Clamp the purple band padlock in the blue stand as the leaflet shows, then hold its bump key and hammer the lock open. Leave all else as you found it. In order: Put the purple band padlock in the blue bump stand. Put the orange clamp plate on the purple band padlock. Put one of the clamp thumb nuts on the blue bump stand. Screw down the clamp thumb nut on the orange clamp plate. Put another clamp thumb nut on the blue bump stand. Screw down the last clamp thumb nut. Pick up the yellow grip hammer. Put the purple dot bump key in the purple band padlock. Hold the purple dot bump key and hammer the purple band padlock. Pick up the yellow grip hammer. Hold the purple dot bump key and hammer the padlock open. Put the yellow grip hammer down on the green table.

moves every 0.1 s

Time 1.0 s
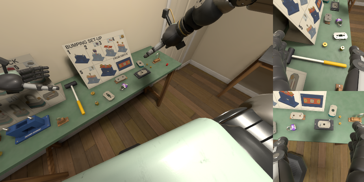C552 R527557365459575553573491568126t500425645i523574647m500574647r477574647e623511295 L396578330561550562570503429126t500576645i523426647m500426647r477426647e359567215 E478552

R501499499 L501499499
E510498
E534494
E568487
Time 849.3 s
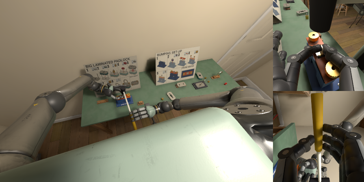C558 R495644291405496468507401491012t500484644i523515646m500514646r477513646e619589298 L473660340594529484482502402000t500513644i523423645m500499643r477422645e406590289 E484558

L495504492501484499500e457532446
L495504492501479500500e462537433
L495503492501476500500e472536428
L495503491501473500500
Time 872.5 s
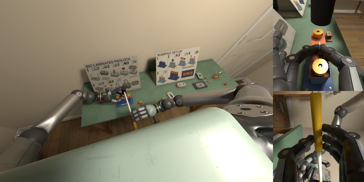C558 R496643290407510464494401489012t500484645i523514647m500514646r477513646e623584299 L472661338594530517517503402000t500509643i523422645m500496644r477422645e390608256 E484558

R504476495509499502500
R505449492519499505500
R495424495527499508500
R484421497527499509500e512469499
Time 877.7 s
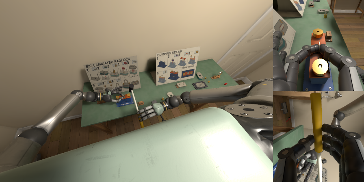C558 R508636291408513462494402480012t500484645i523514646m500514646r477513646e628574297 L472661338594531518517503402000t500509643i523422645m500496644r477422645e390608256 E484558

R485479494507499502500
R466529494491500497500
R470536494488500497500
R488515496
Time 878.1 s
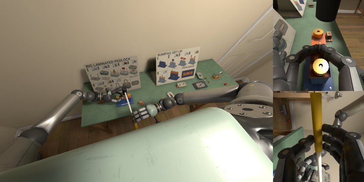C558 R498642288409512461492401488012t500484645i523514646m500514646r477513646e624581299 L473661337594530517517503402000t500509643i523422645m500496644r477422645e391608256 E484558

R500502498
hold
hold
hold
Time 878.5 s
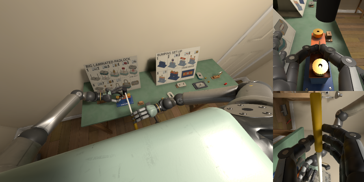C558 R498643289409512461492401487012t500484645i523514646m500514646r477513646e623582300 L472661338594530518517503402000t500509643i523422645m500496644r477422645e390608256 E484558

R509499502
R519499504e508487498
R528499506
R534499508
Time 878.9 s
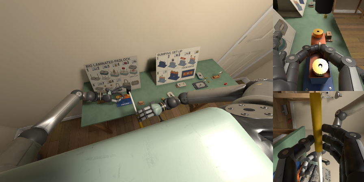C558 R507642291409513461492401487012t500484645i523514646m500514646r477513646e626577298 L472661338594530517517503402000t500509643i523422645m500496644r477422645e390608256 E484558

R538502512500500500500
R541504517
R540507521499499500500
R541510525499499499500
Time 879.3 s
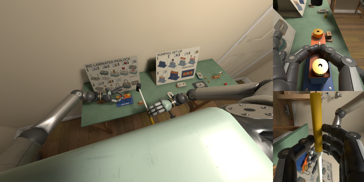C558 R525645299409513461491401489012t500484645i523514646m500514646r477513646e631570295 L472661338594530518517503402000t500509643i523422645m500496644r477422645e390608256 E484558

R539511526498499499500
R540511526
R539511525499499500500
R539511526498499499500
